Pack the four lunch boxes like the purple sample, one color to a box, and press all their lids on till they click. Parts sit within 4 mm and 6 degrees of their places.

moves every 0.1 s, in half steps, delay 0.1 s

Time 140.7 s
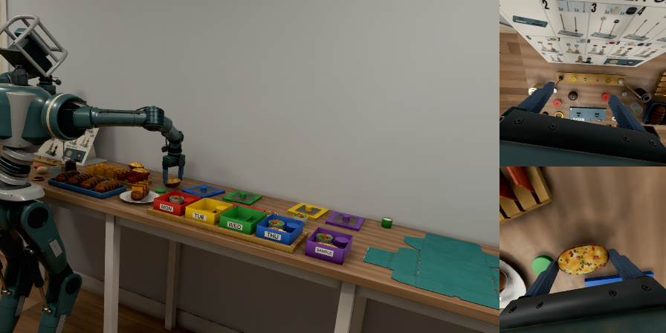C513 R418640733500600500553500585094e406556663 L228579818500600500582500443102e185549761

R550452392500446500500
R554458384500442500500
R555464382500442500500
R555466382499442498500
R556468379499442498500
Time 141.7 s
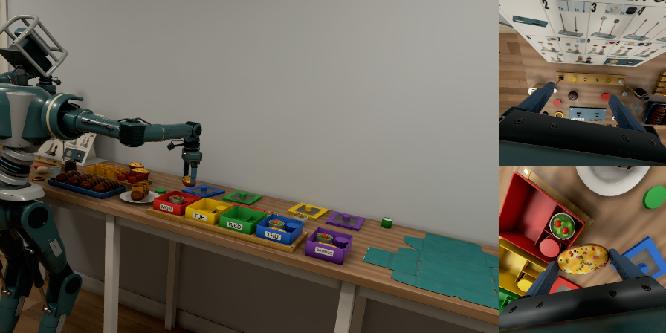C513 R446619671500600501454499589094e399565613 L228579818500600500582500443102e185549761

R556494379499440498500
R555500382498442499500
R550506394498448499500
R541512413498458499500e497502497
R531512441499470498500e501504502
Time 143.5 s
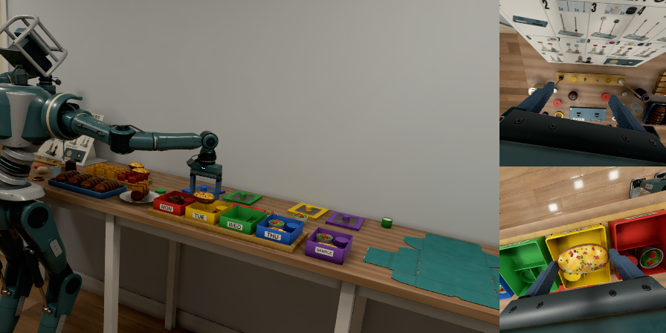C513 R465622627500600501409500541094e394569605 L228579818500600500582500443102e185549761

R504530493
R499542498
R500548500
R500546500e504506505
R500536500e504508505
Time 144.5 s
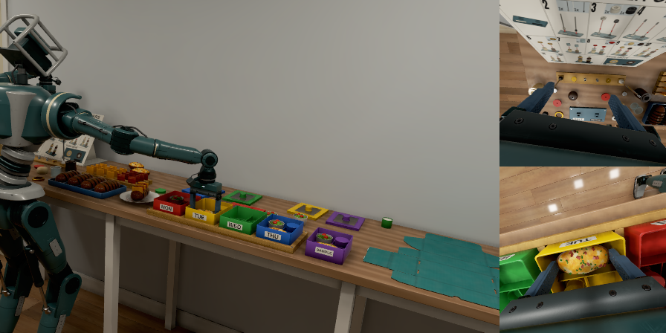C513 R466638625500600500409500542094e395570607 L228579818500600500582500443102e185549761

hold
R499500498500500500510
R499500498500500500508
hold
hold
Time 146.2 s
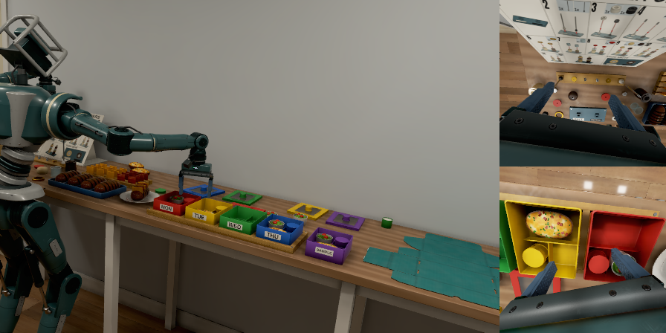C513 R453626647501600497400501505102e392570604 L228579818500600500582500443102e185549761

R425498616496440501500e520482527
R425502616496442501500e529476542
R425502616496440501500e532474551
R425502616498440501500
R427500615498440499500
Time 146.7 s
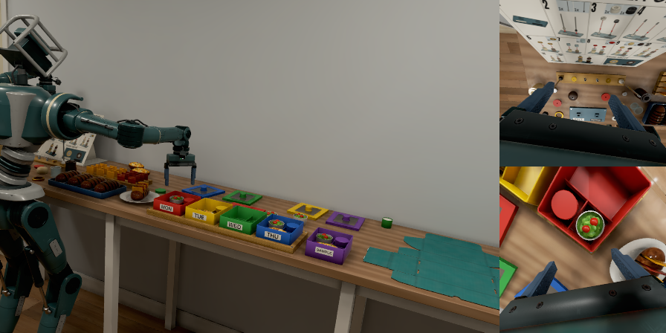C513 R435626675503600494410500456102e399565613 L228579818500600500582500443102e185549761

R427502615498440499500
R427504615498442499500
R427504615499442498500e521464602
R429502614499442498500e514464611
R428502617499440496500e505466615
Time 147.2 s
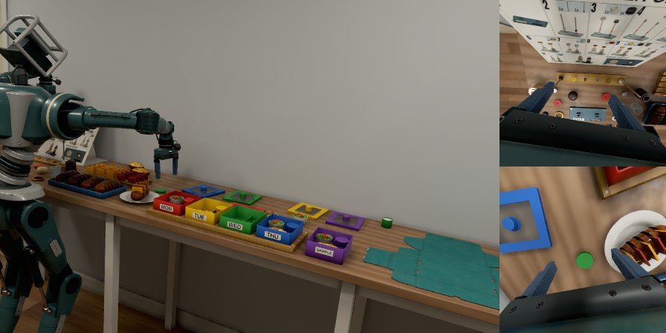C513 R414626710509599495453500412102e407556637 L228579818500600500582500443102e185549761

R428504617501440496500
R427504615501442498500
R427506615501442498500
R428506617501442496500
R427506619501440496500e457494610
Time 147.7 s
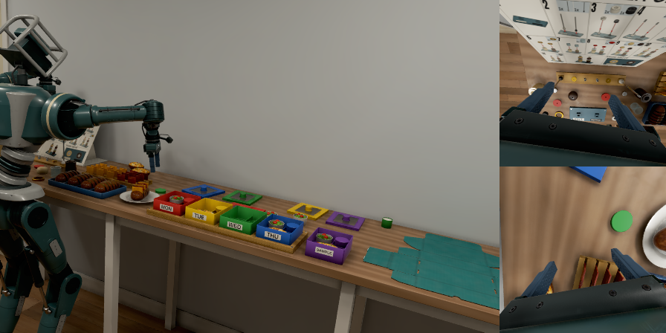C513 R394628741514599500507499400102e405551669 L228579818500600500582500443102e185549761

R426506617503440497500
R427506615503442497500
R428506617503442497500
R428506617505442496500
R427508615505442496500
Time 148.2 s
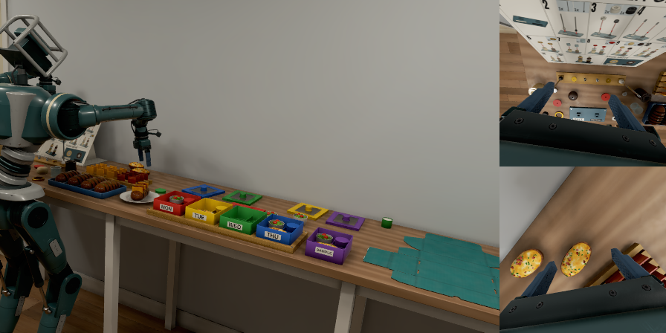C513 R374629774514599510559499419102e390553698 L228579818500600500582500443102e185549761

R438508601505448496500
R448506586504458499500
R465504558504472499500
R481502535504482499500
R494500516502492499500
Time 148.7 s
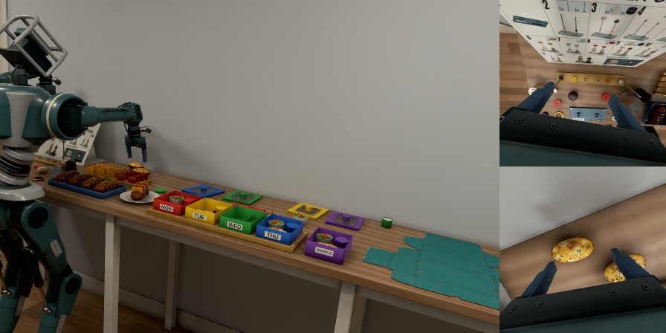C513 R360631796511598517585500447102e371560715 L228579818500600500582500443102e185549761

hold
hold
hold
R502500501
hold
hold
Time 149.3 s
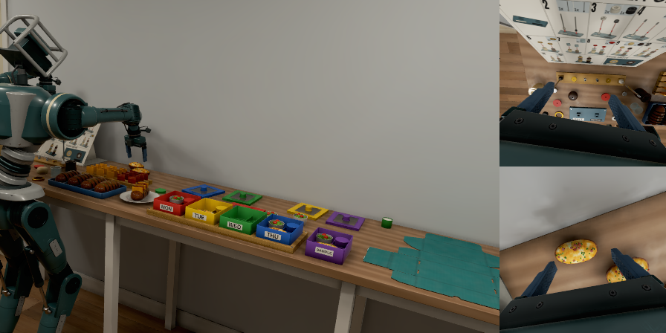C513 R359631797510598518586500449102e369561716 L228579818500600500582500443102e185549761

hold
R495506510500500500504
R489512520500502500500
R487518520
R491522513
R496530507
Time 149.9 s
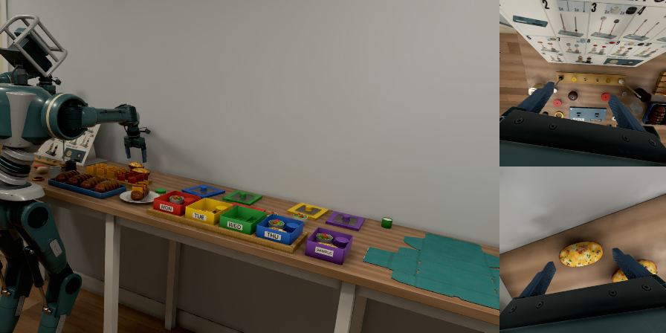C513 R358634800510598517586500448106e364564719 L228579818500600500582500443102e185549761

R501538502
R501532502
R500520500
hold
hold
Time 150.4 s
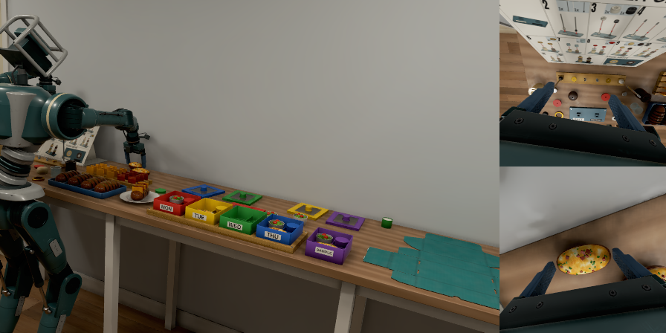C513 R357641801510598517586500448106e361569720 L228579818500600500582500443102e185549761

hold
R500500500500500500497
hold
R500500500500500500496
R500500500500500500497
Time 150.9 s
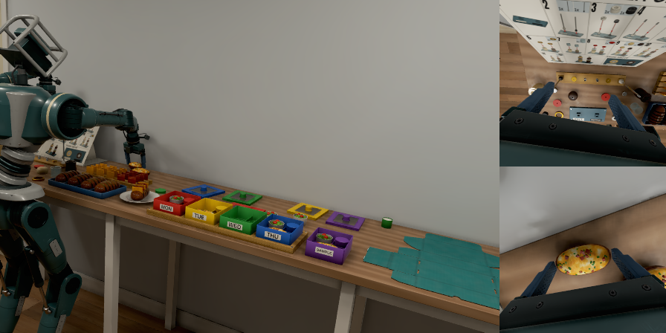C513 R357641801510598517586500448102e361569720 L228579818500600500582500443102e185549761

hold
R500500500500500500497
hold
hold
R500500500500500500497
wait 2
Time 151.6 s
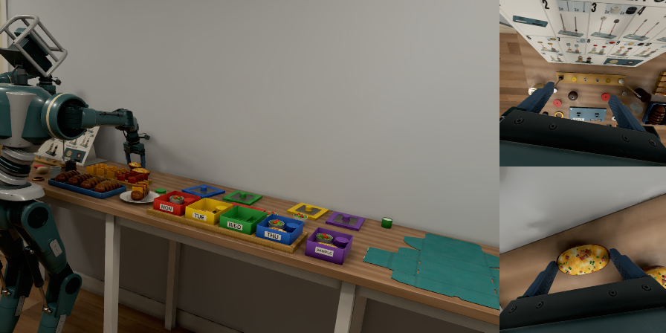C513 R357641801510598518586500448096e361569720 L228579818500600500582500443102e185549761

hold
R500500500500500500497
R500500500502500499496
R500500500500500500508
hold
R501500502500500500508
hold
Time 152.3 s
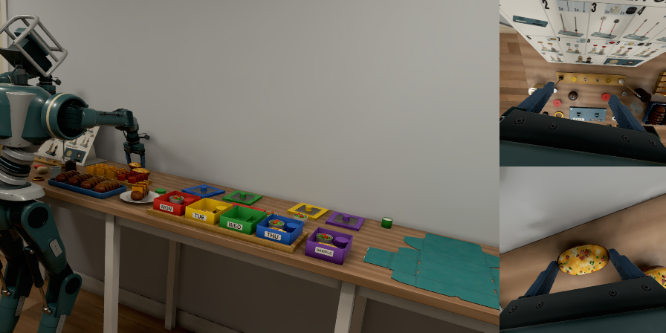C513 R357641801511598518586500448095e361569720 L228579818500600500582500443102e185549761

R500500500500500500508
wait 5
R501480498500504500500
R504458491500512500500
R518432468500532500500
R531418437500550500500
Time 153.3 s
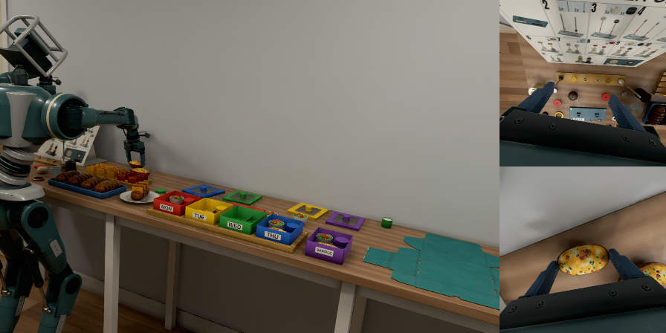C513 R358639801511598517584500446094e363566719 L228579818500600500582500443102e185549761

R548422409500562500500e585420442
R557440389498566501500
R560458378496568501500
R561468374498568501500
R562474371498568501500
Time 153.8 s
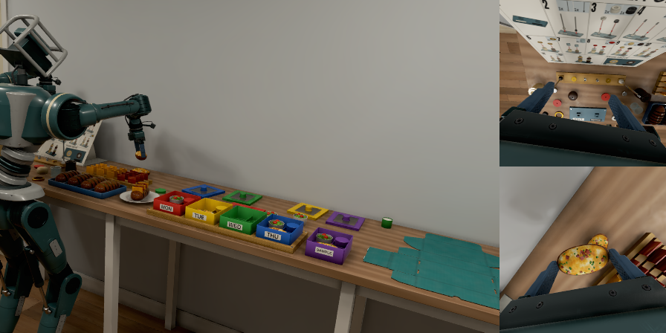C513 R370620776519598509543500410094e384548703 L228579818500600500582500443102e185549761

R562480371498568501500
R562486371498568501500
R562490371498568501500e550494392
R562494369498568501500e540496388
R562496369498568501500
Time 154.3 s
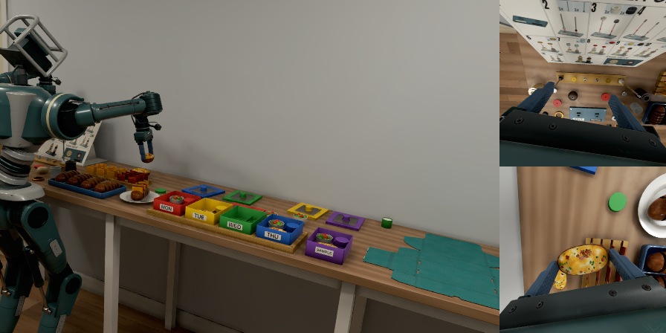C513 R386615742521598497481501402094e401543676 L228579818500600500582500443102e185549761

R561498372498568501500
R561500372498568501500
R561502372498568501500
R561504372498568501500
R561506372498568501500
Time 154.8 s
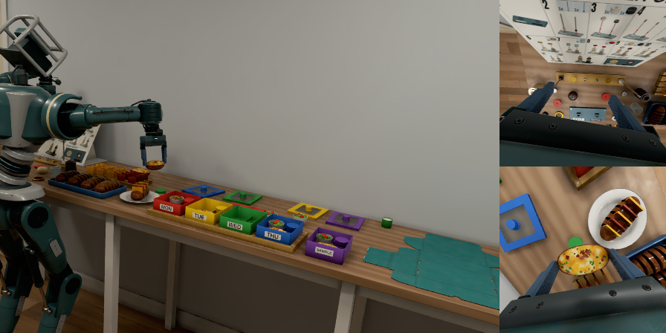C513 R401614711515598487431501427094e407550642 L228579818500600500582500443102e185549761

R559506374498566501500
R559508374498566499500
R559508374498568499500
R559512374498568501500e449542413
R558512377498566501500e451516425
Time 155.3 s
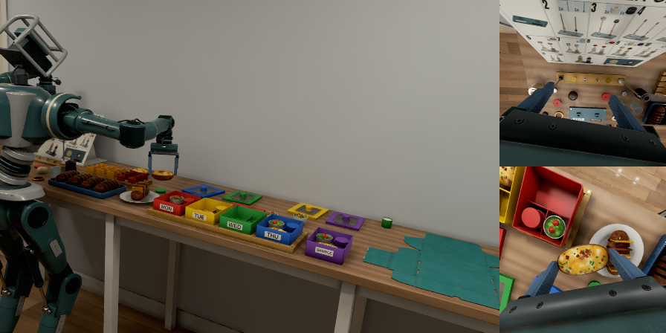C513 R418617674503598480401500487094e398567612 L228579818500600500582500443102e185549761

R553512389498560501500e460496443
R544510408499550498500e469484457
R530506439499534498500e480484473
R518502463499520498500
R510500483
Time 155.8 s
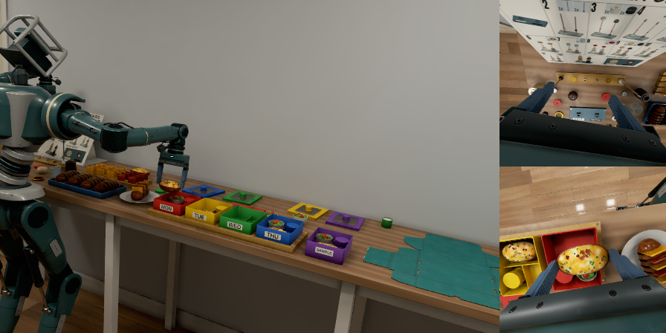C513 R429619647493598481407500536094e389567598 L228579818500600500582500443102e185549761

R504500493498502501500
hold
hold
hold
R509504487500502500500
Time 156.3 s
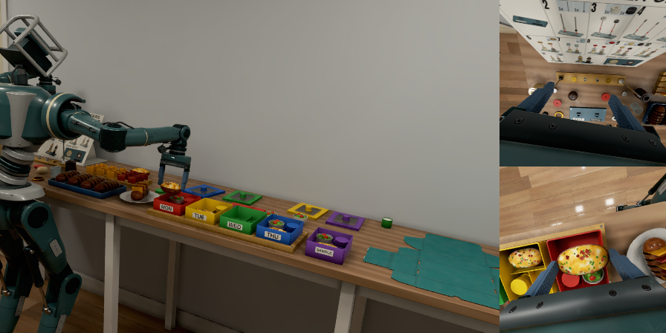C513 R431620645492598481408500540094e388566598 L228579818500600500582500443102e185549761

R516510477500504500500
R515516479500504500500
R511520486
R504532493
R501542498
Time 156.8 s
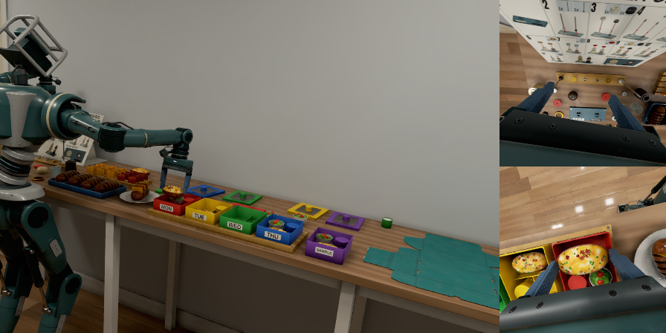C513 R434623641491598481409500541094e387566597 L228579818500600500582500443102e185549761

R500548500e501508502
R500546500e504508505
R500536500
R500528500
R500516500
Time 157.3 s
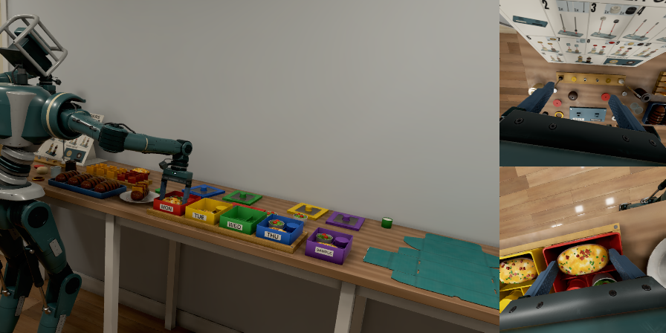C513 R434635640491598481409500541094e388567598 L228579818500600500582500443102e185549761

R500508500
hold
R500500500500502500500
hold
hold
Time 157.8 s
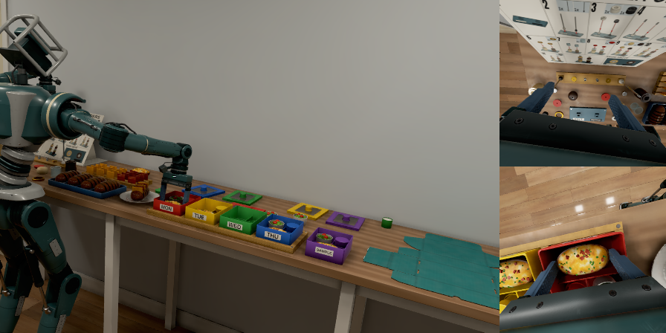C513 R434637640491598481409500542094e388567598 L228579818500600500582500443102e185549761

R500500500500500500510
R500500500500500500508
hold
hold
hold
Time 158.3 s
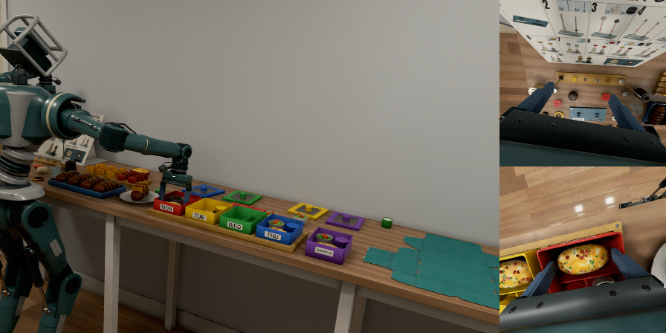C513 R434637641491598481409500542102e389567598 L228579818500600500582500443102e185549761

hold
R500500500
R500498500
R500486500
R500474500
R500462500
R497454505
R482456537502498499500
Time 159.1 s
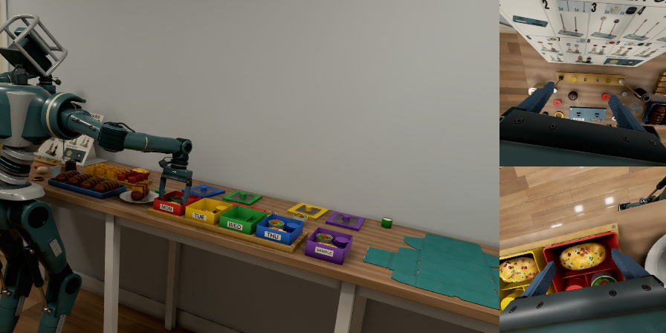C513 R433631641491598481409500542102e388566597 L228579818500600500582500443102e185549761

R464466571504496499500e516502518
R451474602504494499500e529502535
R444482616504496499500
R440490622506496498500
R440494622506494498500
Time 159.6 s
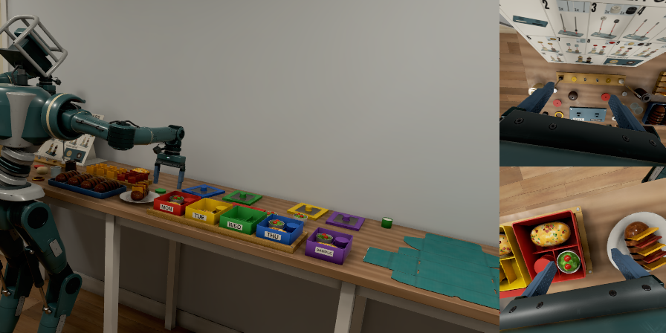C513 R422623664494599484408500539102e393566604 L228579818500600500582500443102e185549761

R438496624506494498500
R438498624506496498500
R440500624506496500500
R440500624506494500500e527474607
R440502624506494498500
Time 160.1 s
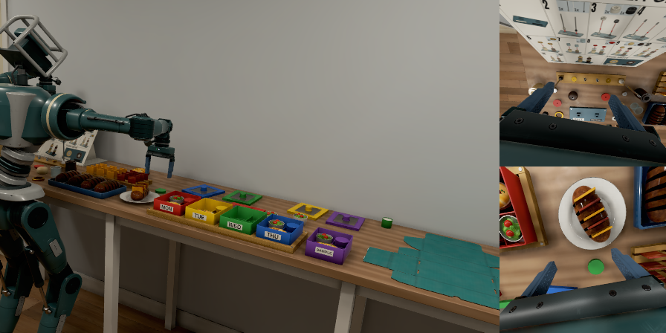C513 R406623698496599489406500534102e405560627 L228579818500600500582500443102e185549761

R442502623508496498500
R440506624508496498500
R440508622506496498500
R440510622506494498500
R442512623508494500500e472496617
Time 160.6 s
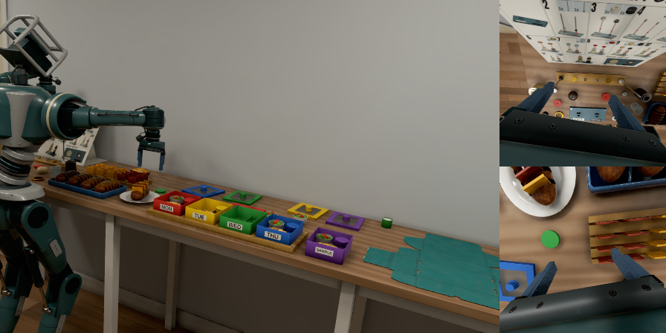C513 R390624731498600493405500530102e407556660 L228579818500600500582500443102e185549761

R442514623508494500500e461498616
R443518619508496498500
R450520606506496498500
R459518589506496498500
R474514562
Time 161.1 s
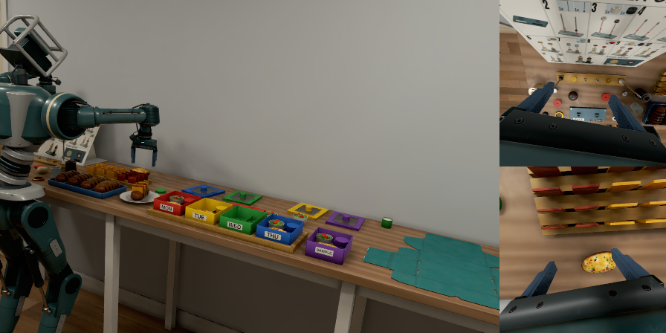C513 R375629762499600498403500526102e396557690 L228579818500600500582500443102e185549761

R487510535
R496504516502498499500
R499502504
hold
hold
hold
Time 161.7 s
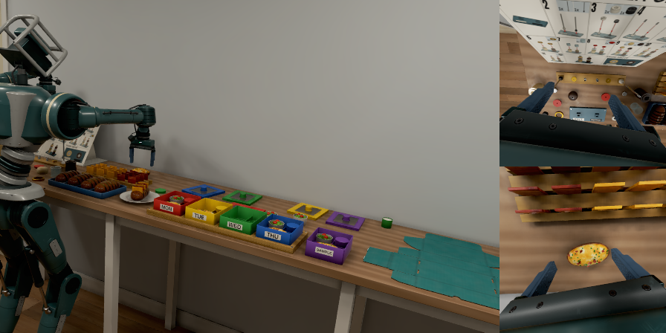C513 R372630769500600500403500524102e390559698 L228579818500600500582500443102e185549761

R499506511500502500504
R495514520500504500500
R493520519
R496526514500502500500
R498534507
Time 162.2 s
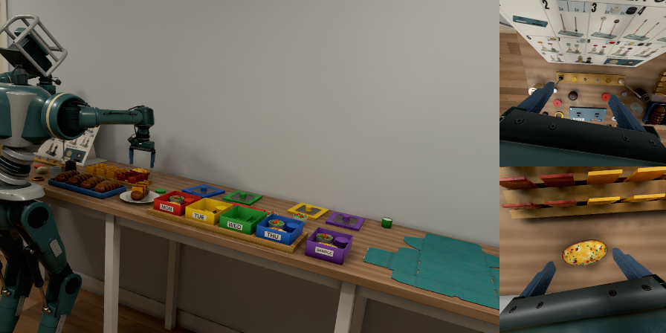C513 R371634773500600500403500526106e388561701 L228579818500600500582500443102e185549761

R499538502
R500530500
R500520500
R500508500
hold
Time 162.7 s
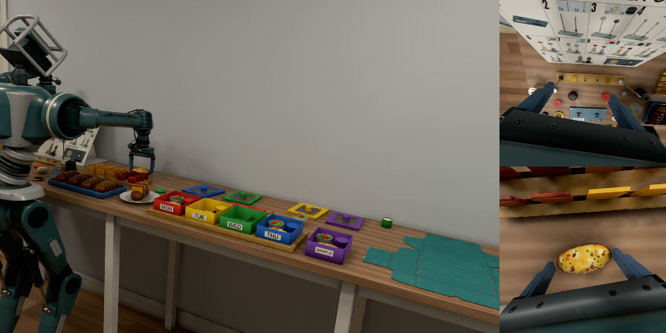C513 R371641773500600500404500526106e386565703 L228579818500600500582500443102e185549761

hold
hold
R500500500500500500497
R500500500500500500496
R500500500500500500497
hold
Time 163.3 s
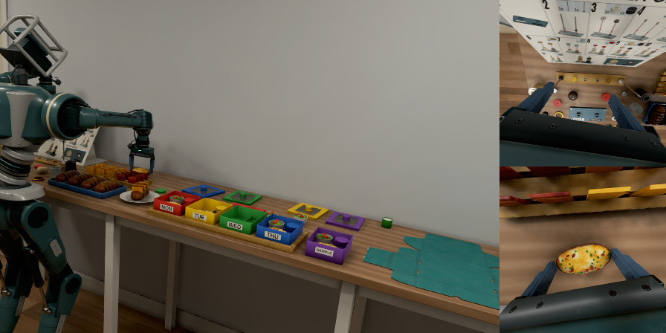C513 R371641773500600500404500526102e386566703 L228579818500600500582500443102e185549761

R500500500500500500497
hold
hold
R500500500500500500497
hold
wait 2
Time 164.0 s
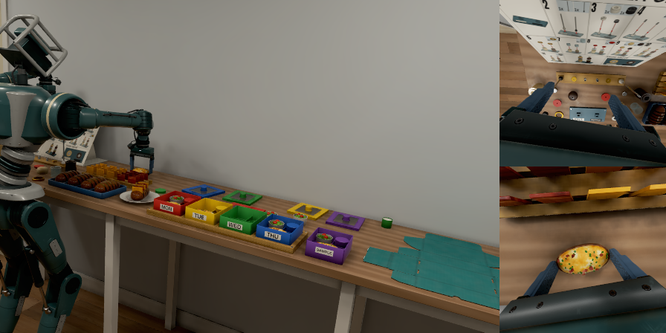C513 R371641773500600500404500526096e386566703 L228579818500600500582500443102e185549761

R500500500500500500497
R500500500500500500496
R500500500500500500508
hold
R500500500500500500508
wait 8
R501484498
R505466490
R518446463500502500500
R535436434500506500500
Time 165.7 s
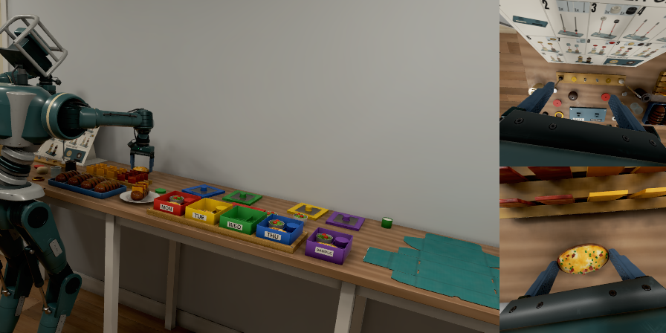C513 R371638772500600500404500526094e387564702 L228579818500600500582500443102e185549761

R547438411500506500500
R554446399498506501500
R558456391498506501500e550472394
R560464391498506501500
R559470387498506501500
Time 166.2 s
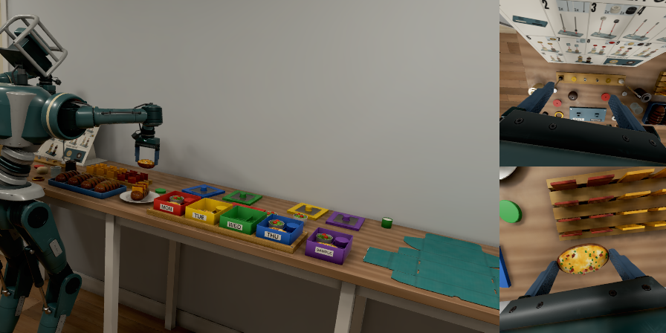C513 R384623749500600501405500531094e402555678 L228579818500600500582500443102e185549761

R561474386500506500500
R561480386500506500500
R561486386498506501500
R561494386498506499500
R559502389498506499500
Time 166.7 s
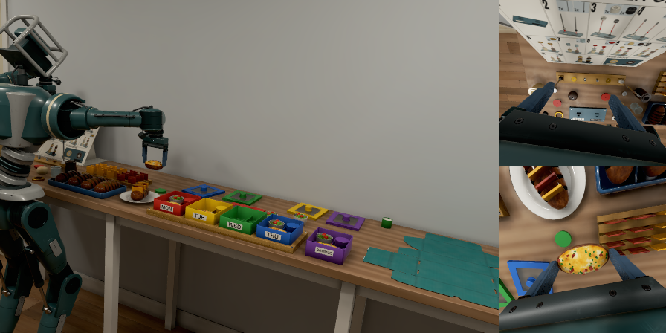C513 R399617719500600501407500537094e408556645 L228579818500600500582500443102e185549761

R549510404500506500500
R541514426500506500500
R527514450
R516512470
R507506488
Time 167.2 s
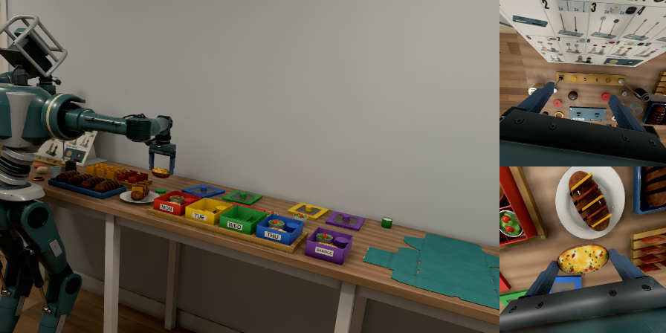C513 R411619696500600500409500541094e403561621 L228579818500600500582500443102e185549761

R503502495
hold
hold
hold
B499499500
B495495500
